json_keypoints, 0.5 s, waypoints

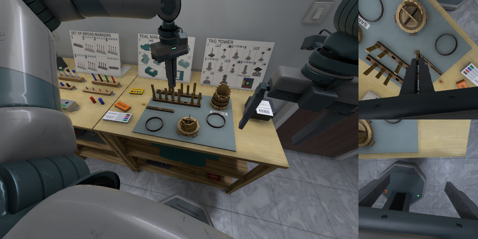R 399 -130 245, 0 0 -100, 0 -100 0, 128. L 543 233 220, 1 0 -100, -87 50 -1, 4. Base. Camera 127 30 521, 60 24 -76, 37 -93 0
{"right": {"points": [399.3, -129.4, 364.8, 399.0, -55.6, 244.7, 398.9, -203.6, 245.0]}, "left": {"points": [542.0, 232.7, 340.2, 532.8, 239.3, 220.1, 554.0, 227.0, 220.3]}, "base": [0.0, 0.0, 0.000]}

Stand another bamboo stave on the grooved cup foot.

{"right": {"points": [399.1, -130.1, 364.5, 398.9, -56.3, 244.3, 398.8, -204.3, 244.6]}, "left": {"points": [471.7, 170.0, 313.3, 464.2, 177.1, 193.3, 478.5, 162.5, 193.3]}, "base": [-0.1, 0.0, 0.000]}
